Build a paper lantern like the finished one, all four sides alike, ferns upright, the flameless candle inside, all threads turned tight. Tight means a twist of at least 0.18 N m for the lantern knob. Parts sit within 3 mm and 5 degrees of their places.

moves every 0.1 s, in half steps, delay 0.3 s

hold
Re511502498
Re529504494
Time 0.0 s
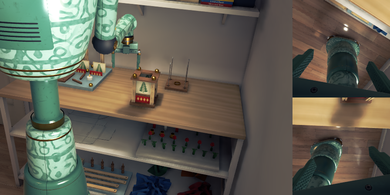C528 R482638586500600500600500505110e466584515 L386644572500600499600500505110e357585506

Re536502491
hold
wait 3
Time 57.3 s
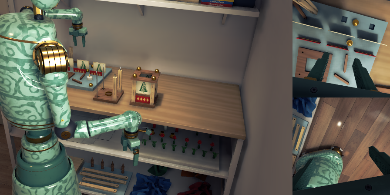C528 R494730524500600500547500412110e425678504 L394662724503599514597500478049e331601679

hold
hold
hold
B496504500
B489510500
L494500501 B481516500
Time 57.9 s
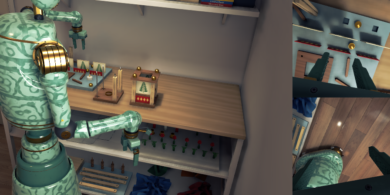C528 R494730524500600500547500412110e425678504 L394665725503599514597501478049e332601679

B475521500
B472524500
B471525500
B471524500
B474522500
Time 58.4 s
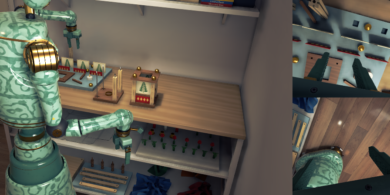C528 R482730527499600500547500412110e415678506 L382665728503599514597501478049e322601681

B479518500
B486512500
B494506500
hold
hold
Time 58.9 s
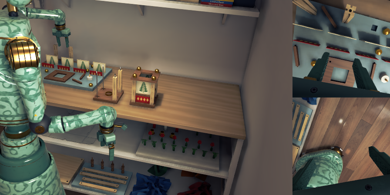C528 R464730531500600500547500412110e395678511 L363665732503599514597500478049e302601686

hold
hold
hold
hold
L491500513
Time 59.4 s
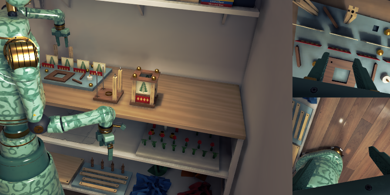C528 R464730531500600500547500412110e395678511 L363665732503599514597501478049e301601686

L479500529
L467500545
L458500558
L452500566500502500500
L447500573
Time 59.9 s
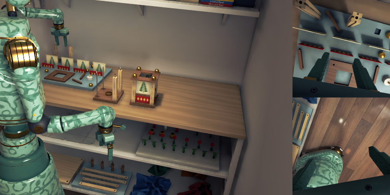C528 R464730531500600500547500412110e395678511 L359665738503599514597501478049e301601686

L446500574
L449502570
L458504558500500500500
L467508545
L480516528
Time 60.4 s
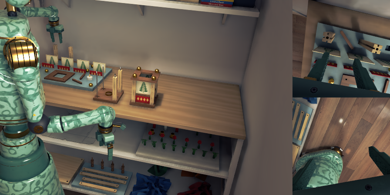C528 R464730531500600500547500412110e395678511 L345666758503599513597500477049e307602688

L492520514
L496512505
hold
hold
L500500500
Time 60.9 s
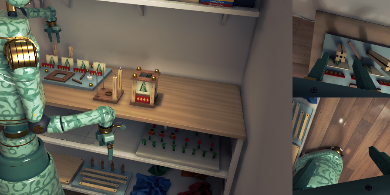C528 R464730531500600500547500412110e395678511 L340669765503599513597500477049e313604690

hold
L500502500
L502512501500502500500
L502526504
L502542504
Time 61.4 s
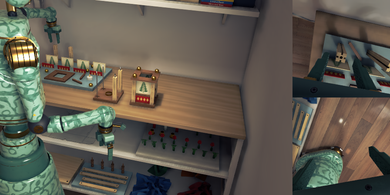C528 R464730531500600500547500412110e395678511 L340670765503599513597500477049e313604690

L502554501
L500554500
L501548498
L498536499
L498524499
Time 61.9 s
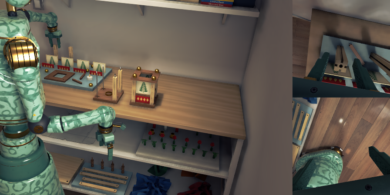C528 R464730531500600500547500412110e395678511 L340682765503599513597500476049e318609691

L500512500
L500502500
hold
hold
L500498500500500500460
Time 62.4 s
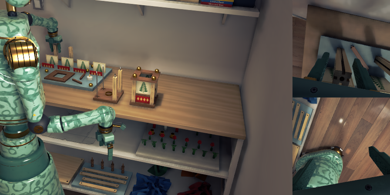C528 R464730531500600500547500412110e395678511 L340688765503599513597500476049e321612691

L500498500500500500460
L501500498500500500460
L500500497500500500479
L500496497
L500478500
L500458500
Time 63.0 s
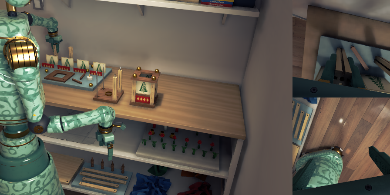C528 R464730531500600500547500412110e395678511 L340688765503599514597500476021e321611691

L502440497501504498500
L506430492501510498500
L519426477500520500500
L539430459500526500500
L558446441500528500500
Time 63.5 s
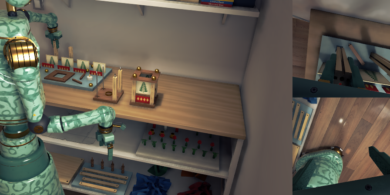C528 R464730531500600500547500412110e395678511 L341675765504599514596500472021e314606691

L569464429499530502500
L574472422497530500500
L575476421498530499500
L578478420498530499500
L578478420497530500500
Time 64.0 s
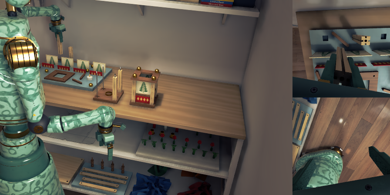C528 R464730531500600500547500412110e395678511 L357662749507599513585501448021e305601688

L578478420497530500500
L578478420498530499500
L576478419498530499500e531496512
L575478421498530499500e539492514
L575476421500530500500
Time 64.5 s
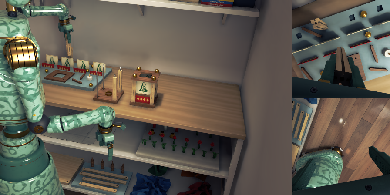C528 R464730531500600500547500412110e395678511 L378656728510599510567501426021e308601689

L575476421500530500500
L574476422497530500500
L574476422497528500500
L574478422500528500500
L574478422500530500500
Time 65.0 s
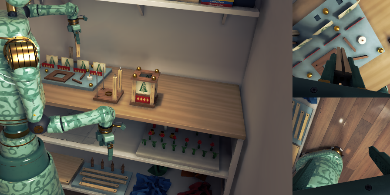C528 R464730531500600500547500412110e395678511 L399649706512599506543500410021e321600692

L575476421498530499500
L574476422498530499500
L574476422500530500500
L574476422501528498500
L572476424501528498500e580480479
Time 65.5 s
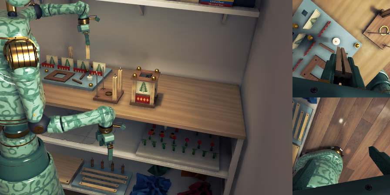C528 R464730531500600500547500412110e395678511 L420643685513599502516500401021e342598692

L568476426498528499500
L561480436498524499500
L549490449500520500500
L530504470501516498500
L513516485501510498500
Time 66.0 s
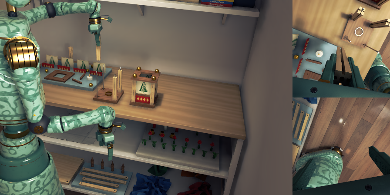C528 R464730531500600500547500412110e395679511 L440637664513599498489500401021e364594686

L502514494498506499500
hold
hold
L500498500
L500500500
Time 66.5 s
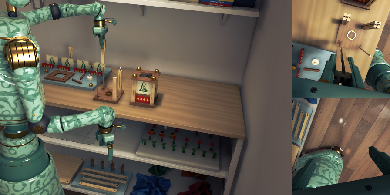C528 R464730531500600500547500412110e395679511 L445640660513599497480500402021e369595684

L501506498502498501500
L501510498
L500512500
L500514500
L500514500
L498514499
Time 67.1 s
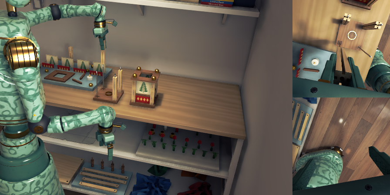C528 R464730531499600500547500412110e395679511 L445642660513599498481500402021e370596684

L498516499
L500514500
L500508500
hold
hold
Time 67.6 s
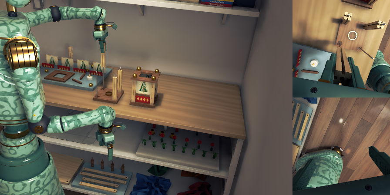C528 R464730531500600500547500412110e395679511 L445646660513599498481500402021e370599684

hold
L500520500
L500544500
L500564500
L500578500
L500586500
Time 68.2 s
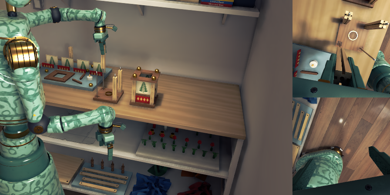C528 R464730531500600500547500412110e395679511 L445650660513599498481500402021e370600684

L500588500
L500584500
L501576498
L501558498
L502538501
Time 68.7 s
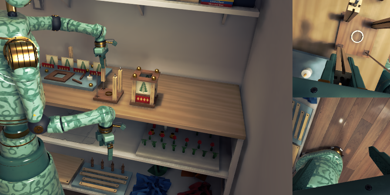C528 R464730531500600500547500412110e395679511 L445675660513599498481500402021e369615683

L502524501
L501516498
L501508498
hold
hold
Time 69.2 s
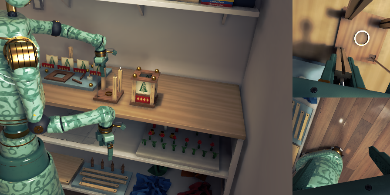C528 R464730531500600500547500412110e395679511 L445685660513599498481500402021e369620682

L500502500499500502528
hold
hold
hold
L498488499
L498470499
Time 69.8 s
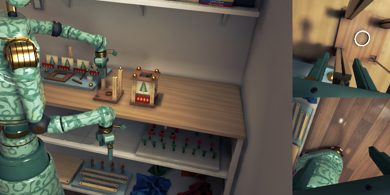C528 R464730531499600500547500411110e395679511 L445686660513599497481500402049e369620681

L500448500
L500430500
L498420503500494500500
L491418509500486500500
L482428521500478500500
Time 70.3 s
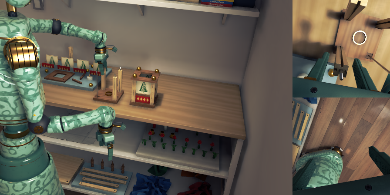C528 R464730531500600500547500412110e395679511 L445675660513599497481500402049e369615683

L468448541500472500500
L455470559500468500500
L445490572499468502500
L440504580499468502500
L437508583500466500500
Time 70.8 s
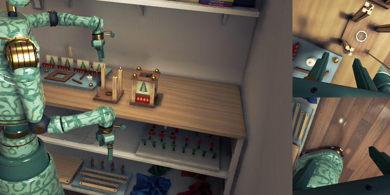C528 R464730531499600500547500412110e395679511 L440659667514599500500500400049e364606686

L437508583500466500500
L436508582502466501500
L436508582502466501500
L438506581500466500500
L437506583500466500500
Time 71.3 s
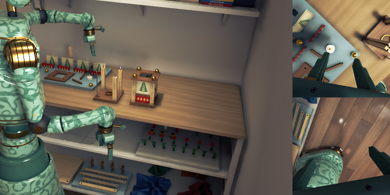C528 R464730531500600500547500412110e395679511 L423660689513599504532500405049e345605692

L437506583500466500500
L436506582500466500500
L436506582502466501500
L437508583502468501500
L437508583500468500500
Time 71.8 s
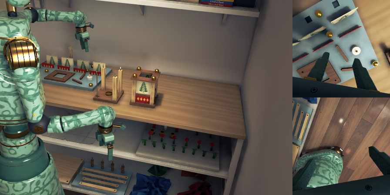C528 R464730531500600500547500412110e395679511 L403663714511599508564499423049e327605693

L436508582500466500500
L437506580503466500500
L437506580503466500500
L437506580500466500500
L443508575500468500500e513496502
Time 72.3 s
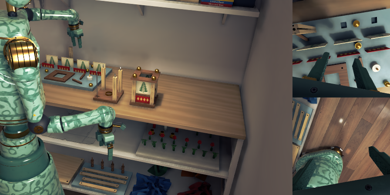C528 R464730531500600500547500412110e395679511 L385665737507599511585500447049e321605692

L451510564502474501500
L467512545503480500500
L482520524503486500500
L493518510502492501500
L499510502
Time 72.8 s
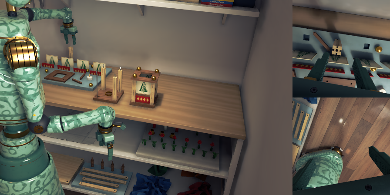C528 R464730531500600500547500412110e394678511 L371668756504599513596499472049e324605692

hold
L501498498500500500500
hold
hold
L503518502
L505540504
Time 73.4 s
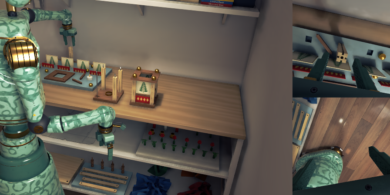C528 R464730531500600500547500412110e395678511 L370670757503599513597500476049e325606692

L502560504500498500500
L502566501
L500556500
L500536500
L500516500
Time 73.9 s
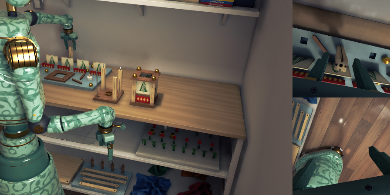C528 R464730531500600500547500412110e395678511 L370683758503599513597500477049e329611692

L498504499
hold
hold
L500498500500500500460
L500498500500500500460
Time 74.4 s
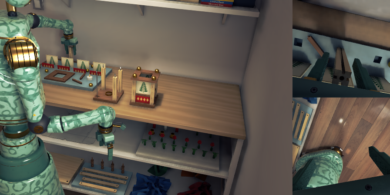C528 R464730531500600500547500412110e395678511 L370688758503599513597500477049e331613692

L501498498500500500467
hold
L500496500
L500480500
L498460499
